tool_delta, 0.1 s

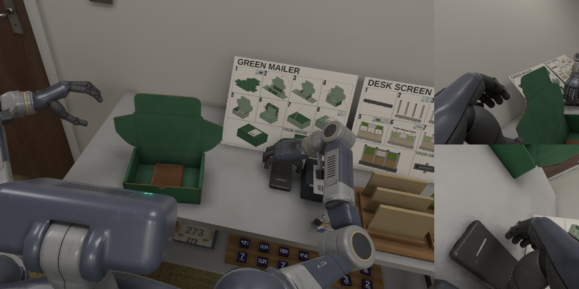R 258 787 755, 6 95 30, -98 0 20, 85, tips 15 -4 124, 21 97 125, 4 97 125, -13 97 122, -28 98 106. L -307 583 742, 76 63 12, -51 71 -49, 62, tips 15 -8 124, 21 -85 125, 4 -85 125, -12 -87 122, -28 -88 109. Base. Camera 1568, 4 68 73, 100 -6 0

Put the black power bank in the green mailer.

R504500512500500500499i500500500m500501500r500500500l500501500 L500500500500500500501t500500500i500500500m500500500r500500500l500499500 B500500500
